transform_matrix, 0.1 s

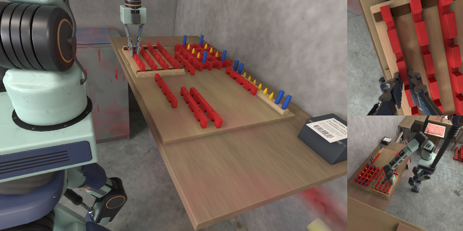R 316 491 917, 1 -2 -100, 100 0 1, 13. Base. Camera 101 -431 1273, 35 73 -59, 93 -37 10
matrix: -0.003 1.000 0.014 0.316 1.000 0.003 -0.023 0.491 -0.023 0.014 -1.000 0.917; gripper: 0.013
base: 0.000 0.000 0.000

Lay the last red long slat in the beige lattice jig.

matrix: -0.003 1.000 0.008 0.316 1.000 0.003 -0.016 0.489 -0.016 0.008 -1.000 0.912; gripper: 0.000
